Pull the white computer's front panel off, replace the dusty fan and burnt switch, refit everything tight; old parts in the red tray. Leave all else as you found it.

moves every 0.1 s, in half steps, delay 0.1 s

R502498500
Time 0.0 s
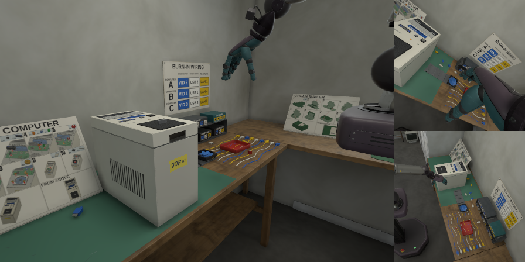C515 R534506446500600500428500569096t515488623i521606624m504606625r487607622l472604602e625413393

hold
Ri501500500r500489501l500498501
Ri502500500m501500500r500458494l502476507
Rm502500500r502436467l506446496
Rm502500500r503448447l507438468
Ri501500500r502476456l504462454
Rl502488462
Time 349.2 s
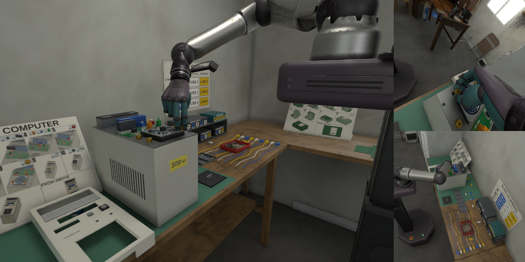C515 R487540410500600500495500400010t513534624i524558625m506560626r490543556l478542551e557450467

R500494498500372500500t502494500i500507501m500506500r500498503l501498502
R500492498500354498500r500499503l500499502
R498490498500346498500t502498500i500503500m501502500r500498506l501498506
R498492498500342498500r500500504l500499503
R498492500500340498500t500501500l501498504
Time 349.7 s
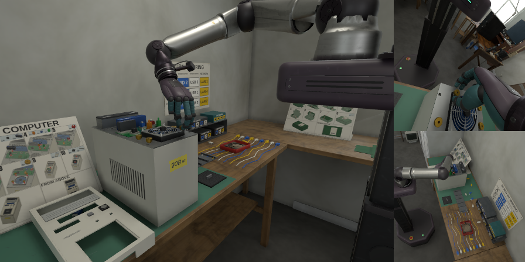C515 R487540409499600500574500433023t515528624i524565625m506566626r490541561l478540555e536455459

R500494500502340498500r500500502l501499503
R502496498502340498500r500500502e427460428
R502496498502342498500r500500502
R502498498502342498500r500500502l500500501
R502498500502340498500
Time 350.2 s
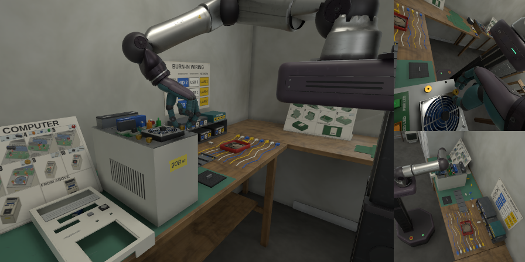C515 R487539409500600500594501533022t515528624i524565625m507566626r490541564l479539559e522449446

R502498500502340500500r500499501
R502498500502340500500r500499501
R504496499500342500500
R504498499502342498500e548442516
R504498499500342500500
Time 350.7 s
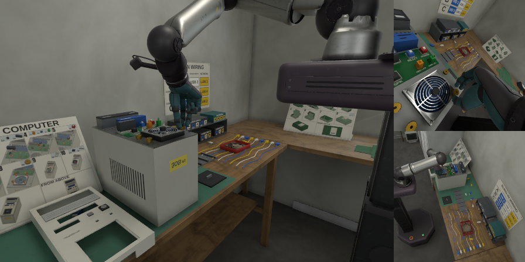C515 R486539409500600500516501599022t515528624i524565625m507566626r490540566l479538559e525438444

R504498499500340500500e592444542
R506498499500340500500
R509498497500340500500e629448551
R509498497500342500500e636450544
R509498497500342502500
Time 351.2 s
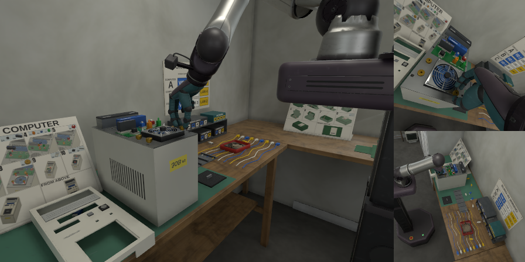C515 R486539409501600500420501561022t515528624i524565625m507566626r490540566l479538559e545427452

R506498499500342502500
R506498501498340502500
R506496501498342502500
R506496503498342500500
R506496503498344500500e454492474
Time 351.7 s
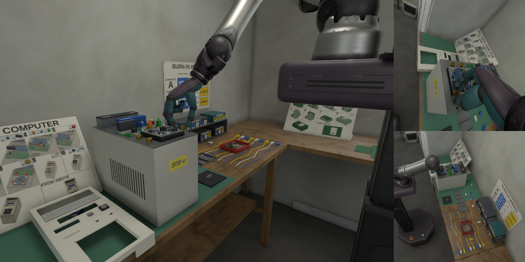C515 R486539409500600501409500459022t515528624i524565625m507566626r490540566l479538559e556417450

R507498505498344498500
R507502505498344498500
R505504505499344496500
R503506505501346496500e402554481
R503506505501360496500
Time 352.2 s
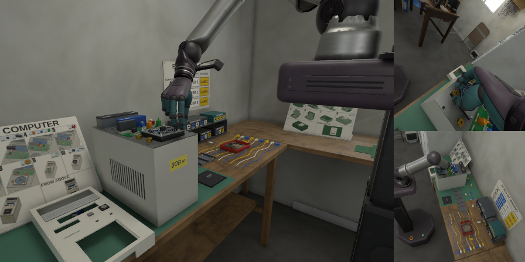C515 R486539409499600500491500400022t515528624i524565625m507566626r490540566l479538559e542423447

R502504502500382498500
R502502502500422498500
R502500500500458498500
hold
hold
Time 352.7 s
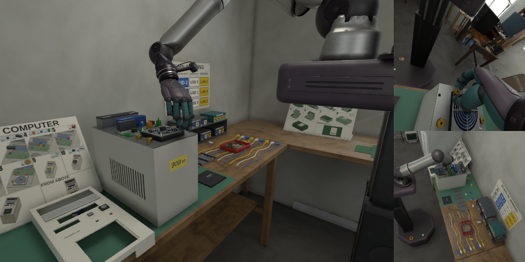C515 R486540409499600500552500415022t515528624i524565625m507566626r490540566l479538559e532428444

hold
hold
Rt500505500i500496500m500494500
hold
Rt500505500i500496500m500494500
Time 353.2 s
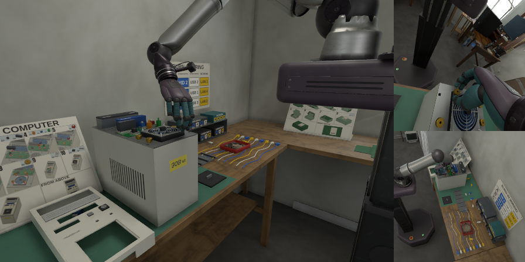C515 R486540409500600500553500415016t515531625i524562625m507562626r490540566l479538559e531428444

R502498500500498500500t500505500i500496500m500494499
Rt500500499i500496500m500494499
R502498498500504500500i500495500m500499499
R502500500500530500500t501505499i500499500m499498499
R504500501500564500500t501512498i499498499m499496498r500500498l500501499
